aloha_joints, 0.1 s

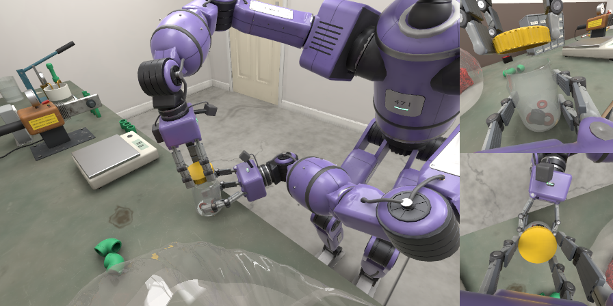R joints -41 132 67 92 -64 77 -119, 564 -298 149, -13 8 -99, 52 86 0, 69. L joints 99 17 -96 98 -22 -77 -77, 558 -290 46, 84 -50 -20, -51 -86 0, 76. Torso joints 303. Camera 818 138 538, -53 -62 -58, -73 68 -7
[1.719, 0.290, -1.675, 1.713, -0.375, -1.351, -1.348, 0.60, -0.712, 2.302, 1.163, 1.613, -1.110, 1.347, -2.072, 0.54, 0.303]

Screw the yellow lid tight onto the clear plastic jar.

[1.719, 0.290, -1.675, 1.712, -0.377, -1.350, -1.347, 0.52, -0.732, 2.310, 1.170, 1.601, -1.100, 1.344, -2.359, 0.43, 0.303]
